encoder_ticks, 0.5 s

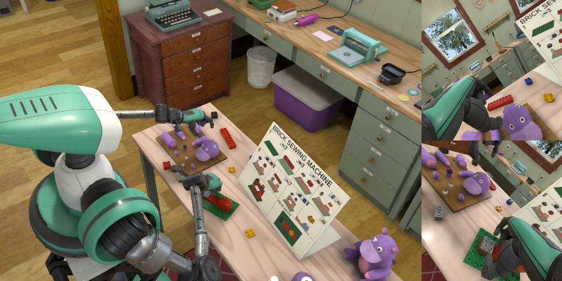R joints 33 24 -61 106 14 -70 48, 414 27 39, -1 7 -100, 95 33 1, 29, tips 16 16 107, 16 77 108, 7 44 74, -10 40 66, -22 39 59. L joints 29 57 -40 106 27 -36 46, 556 238 139, 38 -16 -91, -91 9 -39, 33, tips 15 -14 125, 15 -80 125, 7 -44 74, -10 -40 66, -22 -39 60. Torso joints 307. Base. Camera -124 -786 1254, 41 59 -69, 82 -58 -1
2420,2326,1358,3259,2209,1257,2590,29,16,16,107,16,77,108,7,44,74,-10,40,66,-22,39,59,2381,2699,1598,3251,2350,1634,2576,33,15,-14,125,15,-80,125,7,-44,74,-10,-40,66,-22,-39,60,307,0,0,2048

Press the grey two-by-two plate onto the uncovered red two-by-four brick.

2421,2325,1359,3263,2211,1251,2589,29,16,16,107,16,78,108,7,44,74,-10,40,66,-21,39,59,2380,2699,1598,3251,2350,1635,2576,33,15,-14,124,15,-80,125,7,-44,73,-10,-40,66,-21,-39,59,307,0,0,2048
